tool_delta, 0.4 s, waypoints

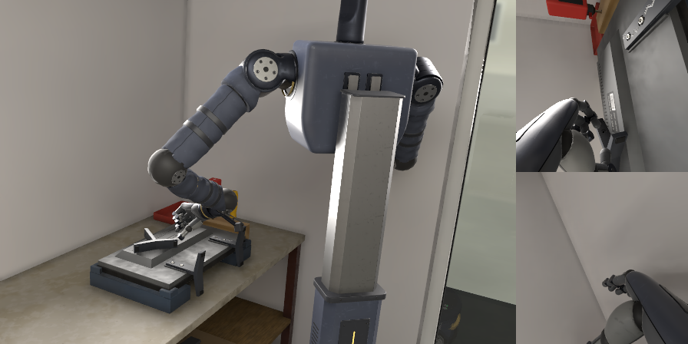R 153 149 1841, -91 40 8, -5 -30 95, 96, tips 15 -12 123, 21 106 124, 4 106 125, -13 107 122, -28 104 102. L -212 655 1577, -70 69 -17, 24 0 -97, 20, tips 17 -22 106, 17 -72 108, 7 -43 74, -10 -40 66, -21 -39 59. Base. Camera 794, 2 27 96, 100 -7 0

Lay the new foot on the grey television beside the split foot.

R500500500 L500502540500500500499t500500500m500500500r500500499l500500500 B500500500
